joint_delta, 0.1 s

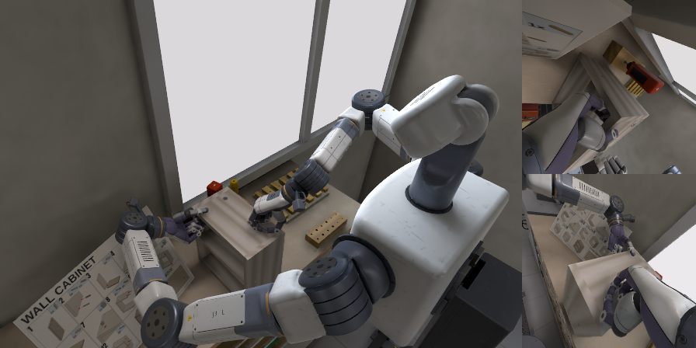R joints 90 26 -103 128 46 -61 84, 393 54 258, -9 14 -99, 82 57 0, 3, tips 18 34 106, 19 59 108, 6 45 63, -11 43 56, -22 42 51. L joints 48 36 -46 63 118 -86 84, 568 132 249, -27 -94 19, -3 21 98, 11, tips 16 -33 124, 24 -59 126, 7 -58 125, -10 -43 56, -22 -41 51. Torso joints 914. Base. Camera -71 545 1031, 54 -55 -64, -69 -73 4

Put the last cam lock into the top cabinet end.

R499502499500499502498497t500502499i501495498m500499501r500500500l501499501 L497499499496497500495489t502462480i497514495m499508497r500500500l500500500 B500500500
